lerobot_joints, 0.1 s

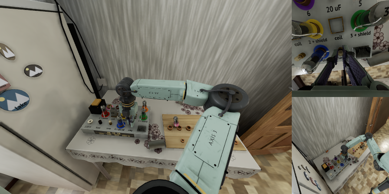R joints 27 108 -85 122 -72 85 89, 549 239 91, 0 0 -100, 10 -100 0, 12. Torso joints 573. Base. Head 20 38. Camera 237 30 566, 74 27 -62, 34 -94 0
{"j1.pos": 26.9, "j2.pos": 108.3, "j3.pos": -84.6, "j4.pos": 121.6, "j5.pos": -71.6, "j6.pos": 84.8, "j7.pos": 89.3, "grip.pos": 10, "t1.pos": 573.2, "forward.pos": 0.0, "left.pos": 0.0, "turn_left.pos": 0.0, "pan.pos": 20.1, "tilt.pos": 38.0}

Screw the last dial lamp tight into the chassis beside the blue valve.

{"j1.pos": 27.2, "j2.pos": 109.4, "j3.pos": -85.0, "j4.pos": 121.7, "j5.pos": -70.9, "j6.pos": 83.9, "j7.pos": 116.4, "grip.pos": 7, "t1.pos": 572.2, "forward.pos": 0.0, "left.pos": 0.0, "turn_left.pos": 0.0, "pan.pos": 20.1, "tilt.pos": 38.0}
